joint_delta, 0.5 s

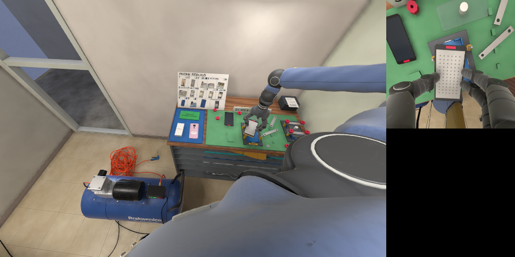R joints 67 90 -93 109 -65 -8 -108, 471 -691 117, 0 0 -100, -82 -57 0, 46, tips 0 -36 177, 15 33 178, -15 33 178. Torso joints 931. Base. Head -28 52. Camera 120 -47 879, 54 -28 -79, -47 -88 0

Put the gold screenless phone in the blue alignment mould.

R483510504483518508262486t500522493i500484495m500484495 B500500500 E500500
